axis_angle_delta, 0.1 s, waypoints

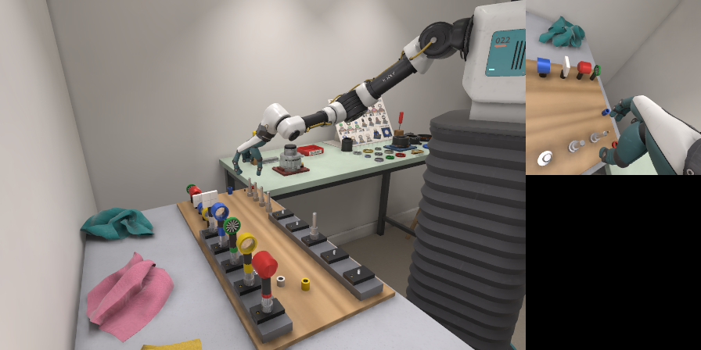R 395 -647 106, 0 0 -100, 42 -91 0, 58, tips 15 10 124, 24 83 125, 6 83 125, -10 40 66, -21 39 60. Base. Camera 1096 114 459, -67 -66 -34, -69 72 -4

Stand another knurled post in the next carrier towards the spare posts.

position: 0.1 0.0 -0.3; rotation: -0.15 -0.04 0.99 0.5; gripper: 5.2; thumb: 0.0 0.6 0.0; index: 0.0 -0.6 0.0; middle: 0.0 -0.5 0.0; ring: 0.0 0.0 0.0; little: 0.0 0.0 -0.1
base: 0.0 0.1 0.0
